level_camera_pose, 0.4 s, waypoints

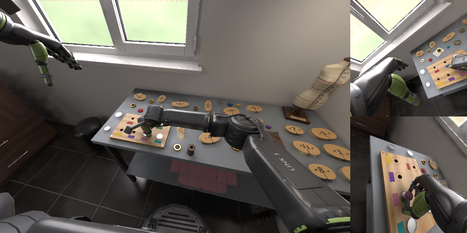R -152 497 381, 0 100 -1, -62 0 79, 13, tips 18 27 107, 18 65 108, 6 45 63, -10 42 56, -22 42 51. L -361 169 370, 0 100 0, -13 0 -99, 96, tips 15 12 123, 21 -106 124, 4 -106 125, -13 -107 122, -28 -104 102. Base. Head 7 45. Camera 530, 0 70 71, 100 0 0
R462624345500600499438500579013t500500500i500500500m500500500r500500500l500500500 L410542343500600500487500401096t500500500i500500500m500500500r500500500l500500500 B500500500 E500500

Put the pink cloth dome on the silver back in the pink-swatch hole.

R462628345500600500438500579000t499503498i501494498r500500501
